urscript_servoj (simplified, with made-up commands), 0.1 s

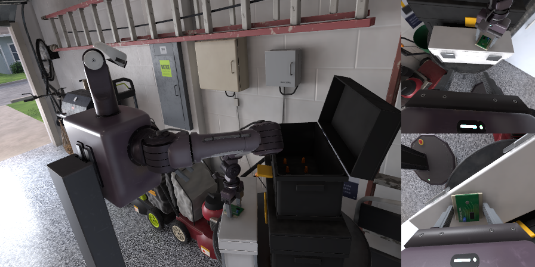R joints 89 42 -121 107 -60 -10 -123, 407 -190 988, 0 0 -100, 100 8 0, 69. L joints 74 59 -99 136 -35 -27 -94, 367 31 1116, 32 -56 -77, -87 -50 0, 68. Torso joints 932. Camera -305 -782 1749, 64 66 -38, 68 -73 -12
right: servoj([1.5522, 0.7367, -2.1126, 1.8644, -1.0427, -0.1688, -2.1397])
right: rq_move(94)
left: servoj([1.2901, 1.0377, -1.7334, 2.3766, -0.6179, -0.4694, -1.6394])
left: rq_move(97)
set_torso([0.932])

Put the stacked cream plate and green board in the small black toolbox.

right: servoj([1.5686, 0.7419, -2.1038, 1.8798, -1.0613, -0.1593, -2.1288])
right: rq_move(107)
